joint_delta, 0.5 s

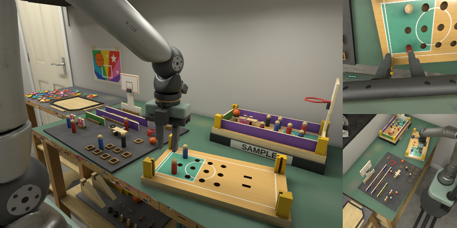R joints -2 -1 -17 128 0 53 -27, 371 -89 948, 0 0 -100, 23 -97 0, 32. Torso joints 428. Base. Camera -36 -403 1221, 76 56 -33, 60 -80 1

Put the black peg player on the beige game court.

R404499610475505529691500
